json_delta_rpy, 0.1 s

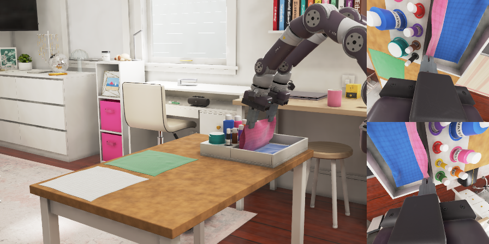R 556 -75 128, 26 0 -97, 97 1 26, 2. L 552 89 129, 27 0 -96, -96 -1 -27, 2. Base. Camera -261 1554 465, 60 -78 -19, -79 -61 -2

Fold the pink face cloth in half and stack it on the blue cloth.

{"right": {"position": {"x": -3.2, "y": 0.1, "z": -2.5}, "grip": 0.00}, "left": {"position": {"x": -4.0, "y": 0.0, "z": -2.4}, "grip": 0.00}}
